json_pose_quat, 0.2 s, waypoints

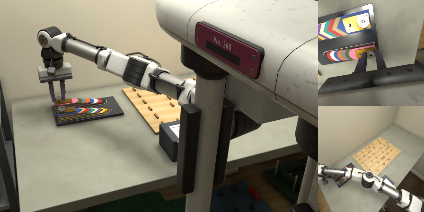R 871 315 59, 0 0 -100, -1 100 0, 25. Base. Camera -343 438 620, 82 -35 -45, -39 -92 1
{"arm": {"position": [0.871, 0.315, 0.059], "rotation": [0.002, 0.003, -1.000, 0.001], "gripper": 0.025}, "base": [0.000, 0.000, 0.000]}

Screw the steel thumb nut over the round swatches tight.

{"arm": {"position": [0.871, 0.316, 0.060], "rotation": [0.003, -0.126, -0.992, 0.001], "gripper": 0.015}}
